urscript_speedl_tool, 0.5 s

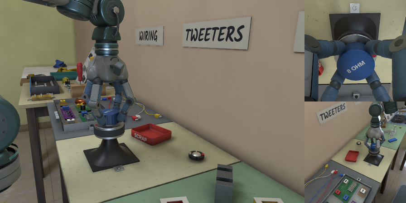R -115 194 599, 0 100 0, -94 0 33, 50, tips 0 -34 156, 35 0 157, 0 35 157, -34 0 157. Base. Camera 318, 0 25 97, 100 -1 0

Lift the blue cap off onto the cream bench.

speedl(in_tool([-0.001, -0.001, -0.004, 0.00, 0.00, -1.64]), a=5)
rq_move(198)
set_thumb([0.000, 0.000, 0.000])
set_index([0.000, 0.000, 0.000])
set_middle([0.000, 0.000, 0.000])
set_ring([0.000, 0.000, 0.000])
set_base([0.000, 0.000, 0.000])
